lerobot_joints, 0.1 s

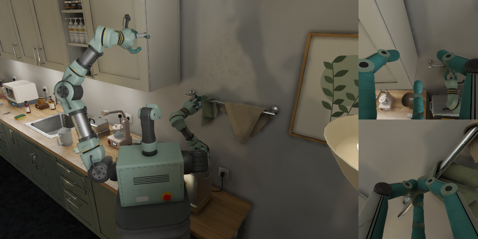R joints 58 17 -28 128 84 126 -29, 528 -333 748, 63 -73 26, 12 -24 -96, 1, tips 0 -9 144, 7 2 144, -8 5 144. L joints 158 22 -75 69 -101 82 -60, 377 11 1128, 79 -60 -13, -54 -78 31, 71, tips 0 43 147, 37 -22 147, -37 -22 146. Torso joints 510. Camera -876 -8 1241, 91 -12 -40, -14 -99 -1
{"right_j1.pos": 58.5, "right_j2.pos": 17.3, "right_j3.pos": -28.1, "right_j4.pos": 128.0, "right_j5.pos": 83.7, "right_j6.pos": 126.3, "right_j7.pos": -29.4, "right_grip.pos": 1, "right_thumb_x.pos": 0.0, "right_thumb_y.pos": -9.2, "right_thumb_z.pos": 143.8, "right_index_x.pos": 6.6, "right_index_y.pos": 2.3, "right_index_z.pos": 143.6, "right_middle_x.pos": -7.8, "right_middle_y.pos": 5.2, "right_middle_z.pos": 143.7, "left_j1.pos": 158.2, "left_j2.pos": 22.0, "left_j3.pos": -75.5, "left_j4.pos": 68.8, "left_j5.pos": -101.0, "left_j6.pos": 81.6, "left_j7.pos": -59.8, "left_grip.pos": 50, "left_thumb_x.pos": 0.0, "left_thumb_y.pos": 43.3, "left_thumb_z.pos": 146.7, "left_index_x.pos": 37.3, "left_index_y.pos": -21.7, "left_index_z.pos": 146.7, "left_middle_x.pos": -37.5, "left_middle_y.pos": -21.9, "left_middle_z.pos": 146.3, "t1.pos": 510.4}

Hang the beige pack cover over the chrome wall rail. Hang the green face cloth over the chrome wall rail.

{"right_j1.pos": 51.4, "right_j2.pos": 24.8, "right_j3.pos": -33.7, "right_j4.pos": 132.3, "right_j5.pos": 86.2, "right_j6.pos": 122.7, "right_j7.pos": -18.6, "right_grip.pos": 10, "right_thumb_x.pos": 0.0, "right_thumb_y.pos": 8.8, "right_thumb_z.pos": 132.4, "right_index_x.pos": -16.9, "right_index_y.pos": -9.4, "right_index_z.pos": 124.9, "right_middle_x.pos": 15.6, "right_middle_y.pos": -9.6, "right_middle_z.pos": 124.8, "left_j1.pos": 158.2, "left_j2.pos": 22.0, "left_j3.pos": -75.5, "left_j4.pos": 68.8, "left_j5.pos": -101.0, "left_j6.pos": 81.6, "left_j7.pos": -59.8, "left_grip.pos": 49, "left_thumb_x.pos": 0.0, "left_thumb_y.pos": 43.1, "left_thumb_z.pos": 146.7, "left_index_x.pos": 36.9, "left_index_y.pos": -21.7, "left_index_z.pos": 146.7, "left_middle_x.pos": -38.1, "left_middle_y.pos": -22.3, "left_middle_z.pos": 146.3, "t1.pos": 510.4}
